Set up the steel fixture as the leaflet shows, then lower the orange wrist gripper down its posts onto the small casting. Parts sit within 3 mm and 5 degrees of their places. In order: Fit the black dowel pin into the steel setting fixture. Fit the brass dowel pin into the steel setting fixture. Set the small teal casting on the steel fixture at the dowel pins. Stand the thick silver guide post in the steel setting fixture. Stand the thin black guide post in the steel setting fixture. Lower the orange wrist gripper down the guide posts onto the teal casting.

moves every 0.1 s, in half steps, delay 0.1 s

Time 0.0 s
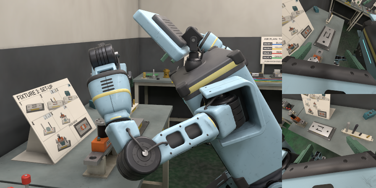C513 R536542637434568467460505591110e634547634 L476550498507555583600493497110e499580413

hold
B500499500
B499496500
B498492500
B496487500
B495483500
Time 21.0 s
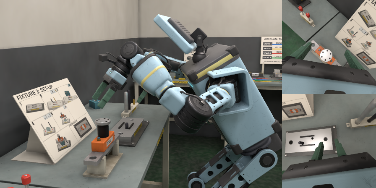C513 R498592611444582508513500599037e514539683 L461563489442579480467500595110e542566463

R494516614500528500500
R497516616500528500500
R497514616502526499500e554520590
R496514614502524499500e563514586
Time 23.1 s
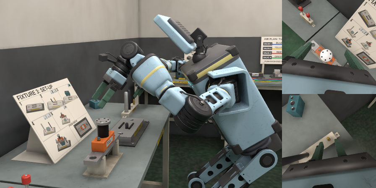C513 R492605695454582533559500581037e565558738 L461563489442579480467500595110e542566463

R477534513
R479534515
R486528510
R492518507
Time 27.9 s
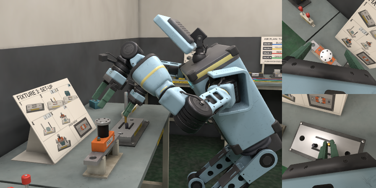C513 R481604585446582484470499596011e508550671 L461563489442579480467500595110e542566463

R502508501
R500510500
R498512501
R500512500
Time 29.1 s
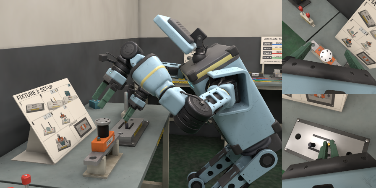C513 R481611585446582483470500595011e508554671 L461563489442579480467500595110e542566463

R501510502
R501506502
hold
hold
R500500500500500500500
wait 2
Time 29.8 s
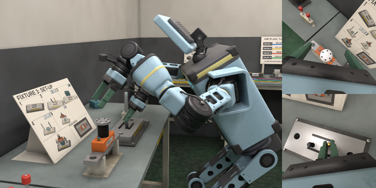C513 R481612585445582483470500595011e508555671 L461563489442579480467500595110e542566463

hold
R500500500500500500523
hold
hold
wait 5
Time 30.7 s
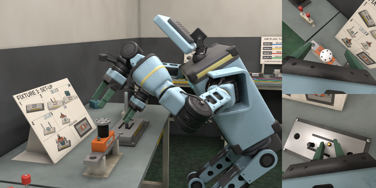C513 R481612585445582483470500595034e508555671 L461563489442579480467500595110e542566463

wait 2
R508488506502500499500
R514474512
R507460531
R495452552
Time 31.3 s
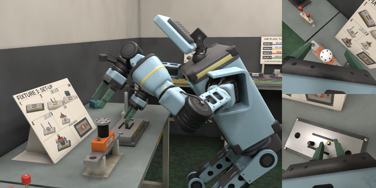C513 R482609586446582483470499595034e508553672 L461563489442579480467500595110e542566463

R476450572500498500500
R464456582500496500500e531476585
R457462586499494502500
R455466587499494502503
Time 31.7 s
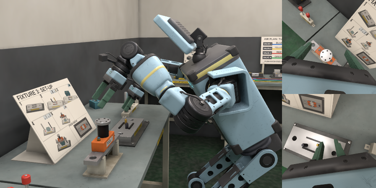C513 R478599600446582482468499595034e513548687 L461563489442579480467500595110e542566463

R455472588499492502500
R454474591499492502511
R454480591499492502500e548504569
R456484590499492502513
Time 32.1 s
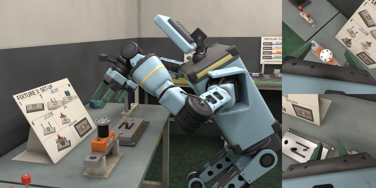C513 R468593619445580478463500593048e522548705 L461563489442579480467500595110e542566463

R457488592499492504500
R458492596499492504512
R460498596499492502500
R460500596499492502512e541512538
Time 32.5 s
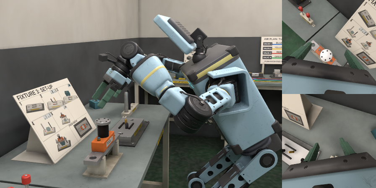C513 R457590642444579473457500590073e534552720 L461563489442579480467500595110e542566463

R462504595499492502500
R464508596499492502512
R464516596499492502500
R464516596497492505512
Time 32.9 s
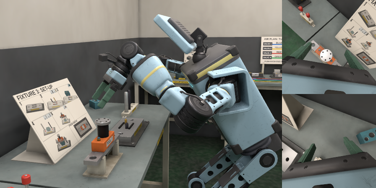C513 R449591662445577469451500587097e542556726 L461563489442579480467500595110e542566463

R465522594497492505500
R468526595499492502500
R469530593499492502500
R471532590499492502500e502514501
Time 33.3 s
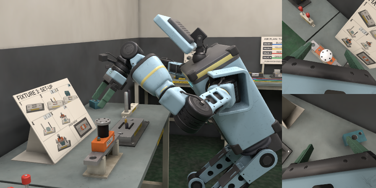C513 R441596683445575464446500584109e544561729 L461563489442579480467500595110e542566463

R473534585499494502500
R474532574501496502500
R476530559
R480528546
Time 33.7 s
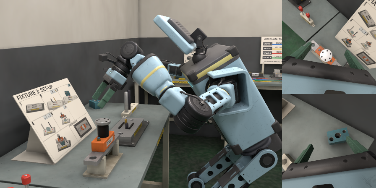C513 R435603700445574461443500582109e542564727 L461563489442579480467500595110e542566463

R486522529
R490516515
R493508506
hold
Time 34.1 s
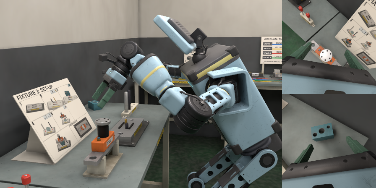C513 R432607706445574462443500582109e540566725 L461563489442579480467500595110e542566463

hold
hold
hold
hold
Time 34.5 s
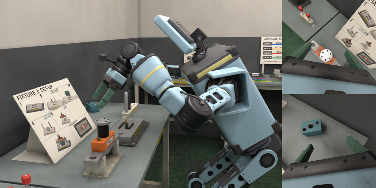C513 R432607706445574462443500582109e540566725 L461563489442579480467500595110e542566463

R494496479
R484490455
R474480426500502500500
R466476414500504500500
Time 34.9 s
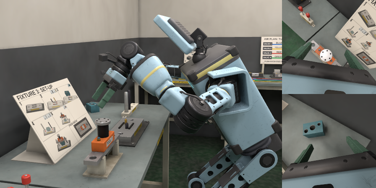C513 R430606701445574462443500582109e538565724 L461563489442579480467500595110e542566463

R462488409500504500500
R465510419500504500500
R473536437500504500500e470504469
R482556460500504500500
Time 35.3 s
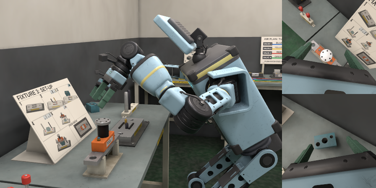C513 R423604683444574463445500584109e530564717 L461563489442579480467500594110e542566463

R490562480501504502500
R493558492
R493542496
R493526496
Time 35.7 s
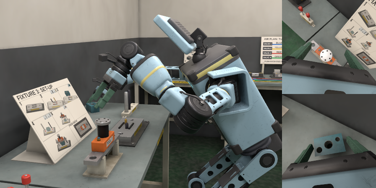C513 R420618677443574465447500585109e527569713 L461563489442579480467500595110e542566463

R497512497
hold
hold
R500500500500500500469
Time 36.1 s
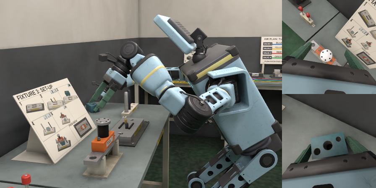C513 R420620676443574465447500585109e526570712 L461563489442579480467500595110e542566463

hold
hold
hold
hold
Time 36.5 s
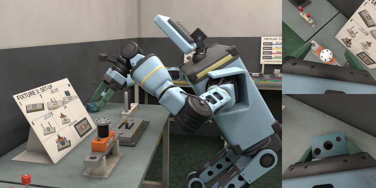C513 R420620676443574465447500585090e526570712 L461563489442579480467500595110e542566463

hold
R498486501
R501472498
R507460481
R517448458499502502500
R532442434499504502500
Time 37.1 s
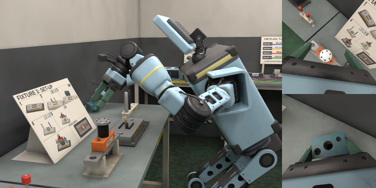C513 R421617674443575465448500585090e527567713 L461563489442579480467500595110e542566463

R539444420499508502500
R543452414499514502500e506454505
R543458414498518501500
R545458413498520501500
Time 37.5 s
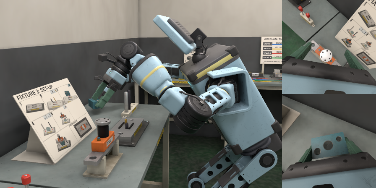C513 R429608657440574470455500589090e527558714 L461563489442579480467500595110e542566463

R545460413498520501500
R547464413499522502500
R549464412499522502500
R551466414500522500500e469474451
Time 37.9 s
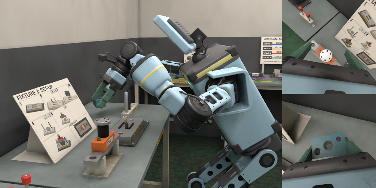C513 R439601638436574479469500595090e523553708 L461563489442579480467500595110e542566463

R552468416500524500500e469470447
R554470415499524502500e466474435
R556476416501524502500e466478429
R556474416498522501500e468476422
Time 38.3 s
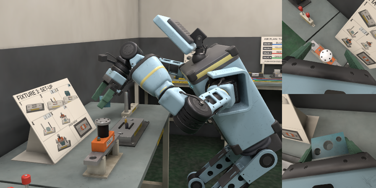C513 R449597622434574490484500599090e518549698 L461564489442579480467500595110e542566463

R558480416498524501500e470478415
R561486417500524500500e473478404
R561490417501524502500e477482396
R559494418501524502500e483490393
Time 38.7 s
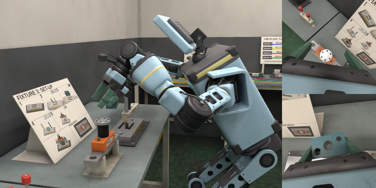C513 R463594602433574503504500600090e510544674 L461563489442579480467500594110e542566463

R559502418500522500500e488498391
R554508423500516500500e494504404
R551512433501510502500e499508419
R541520448501506502500e501510435
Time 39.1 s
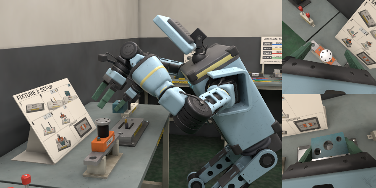C513 R475596585434574513519500598090e509545653 L461563489442579480467500594110e542566463

R530524462e501516454
R517520478e501510475
R507514489e500506487
R505504496e500504494
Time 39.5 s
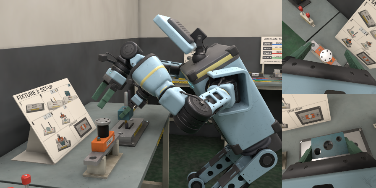C513 R480601579434574514521500598090e509547647 L461563489442579480467500595110e542566463

hold
hold
hold
R502494501
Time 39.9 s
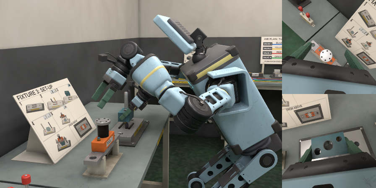C513 R480603578434574514521500598090e509548646 L461563489442579480467500595110e542566463

hold
hold
R504496499
R504500501499502502500
R504504501
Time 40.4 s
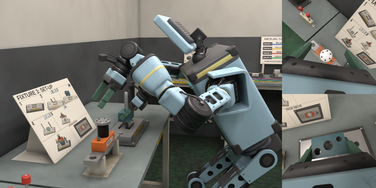C513 R480604578434574514521500598090e508549647 L461563489442579480467500595110e542566463

R502504499
R502502499
R502502499
R504504499
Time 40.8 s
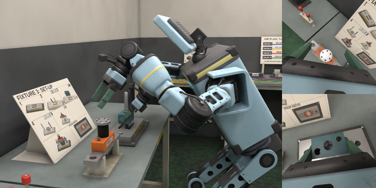C513 R480606578434574514521500598090e508550646 L461563489442579480467500595110e542566463

R504504499
R502504501
R502502501
R502504501
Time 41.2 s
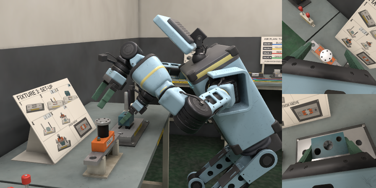C513 R480608578434574514521501598090e508551646 L461563489442579480467500595110e542566463

R502504501
R502504499
R502502499
R502504501
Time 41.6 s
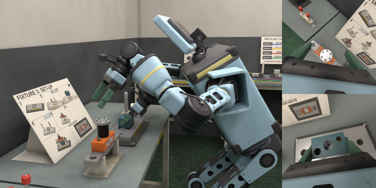C513 R480610578434574514521500598090e508553646 L461563489442579480467500595110e542566463

R502502501
hold
hold
hold
R502494499
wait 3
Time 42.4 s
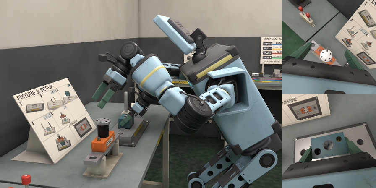C513 R480610578434574514522500598090e508553646 L461563489442579480467500595110e542566463

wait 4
R502500499500500500515
hold
hold
hold
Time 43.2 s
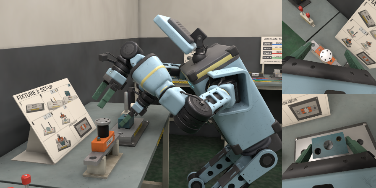C513 R480610578434574514522501598105e508553646 L461563489442579480467500595110e542566463

hold
hold
R512490498
R524478497
R527468494
